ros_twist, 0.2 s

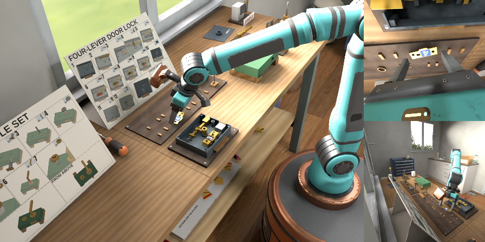R 500 457 889, 32 13 -94, -36 93 0, 82. Camera -285 1117 1737, 57 -50 -65, -69 -72 -5

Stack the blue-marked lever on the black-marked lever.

twist: {linear: {x: -0.001, y: -0.002, z: -0.020}, angular: {x: 0.00, y: 0.00, z: 0.00}}
gripper: {position: 0.082}
